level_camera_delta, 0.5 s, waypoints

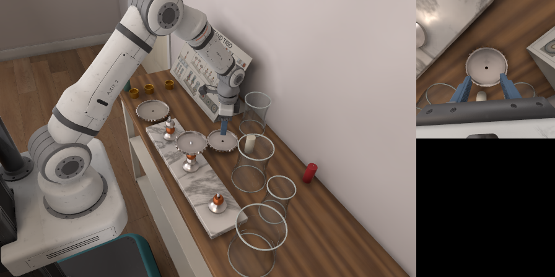R 103 771 854, 0 100 0, 10 0 99, 57. Base. Camera 865, 4 70 71, 100 -6 0

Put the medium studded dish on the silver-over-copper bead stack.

R501530502501500499500
